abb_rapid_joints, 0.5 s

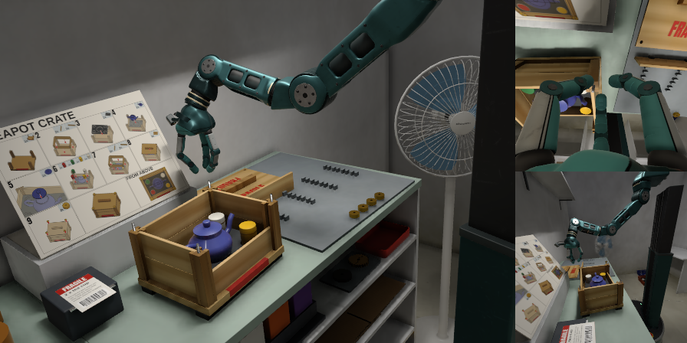R joints -28 43 64 32 -84 133, 537 316 202, -6 0 -100, -18 -98 1, 26, tips 0 -21 153, 19 11 153, -19 11 152. Torso joints 838. Base. Camera -505 752 619, 81 -46 -37, -53 -84 -11
MoveAbsJ [-28.3,43.3,64.3,31.7,-83.6,133.2], vmax, fine, tool0;
g_MoveTo 26.3;
Set_thumb [0.0,-21.3,152.6];
Set_index [18.7,10.8,152.5];
Set_middle [-18.6,10.7,152.3];
Set_torso [837.8];
Set_base [0.0,0.0,0.0];

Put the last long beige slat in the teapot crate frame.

MoveAbsJ [-15.7,38.4,63.4,34.8,-83.2,120.5], vmax, fine, tool0;
g_MoveTo 26.4;
Set_thumb [0.0,-21.6,152.8];
Set_index [18.6,10.4,152.4];
Set_middle [-18.8,11.0,152.3];
